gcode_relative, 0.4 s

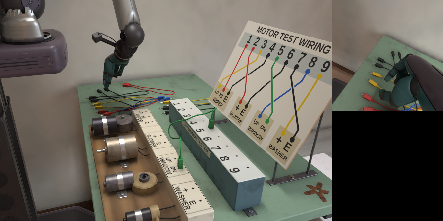R 279 108 112, -32 -1 -95, -2 100 0, 9, tips 15 30 125, 15 64 125, 6 44 74, -10 40 66, -22 39 60. Base. Camera 148 -930 489, 30 85 -43, 94 -33 0

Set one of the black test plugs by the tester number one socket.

G91 G1 X-6.4 Y70.7 Z-46.3 A-0.4 B14.0 C-0.1 S8.8
